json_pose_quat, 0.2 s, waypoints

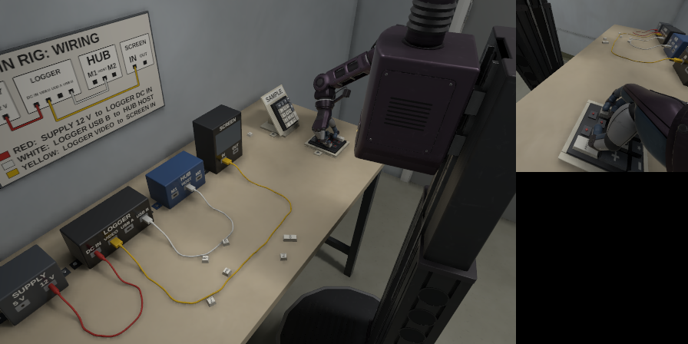R 227 -380 30, -52 5 -86, 29 95 -12, 15, tips 14 19 90, 15 57 89, 5 36 62, -8 34 55, -18 33 50. Base. Camera 74 677 730, 29 -72 -63, -92 -38 0
{"arm": {"position": [0.227, -0.380, 0.030], "rotation": [0.268, -0.160, -0.950, 0.019], "gripper": 0.015, "thumb": [0.014, 0.019, 0.090], "index": [0.015, 0.057, 0.089], "middle": [0.005, 0.036, 0.062], "ring": [-0.008, 0.034, 0.055], "little": [-0.018, 0.033, 0.050]}, "base": [0.000, 0.000, 0.000]}

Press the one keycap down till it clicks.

{"arm": {"position": [0.223, -0.382, 0.027], "rotation": [0.272, -0.160, -0.949, 0.025], "gripper": 0.016, "index": [0.012, 0.062, 0.095]}}
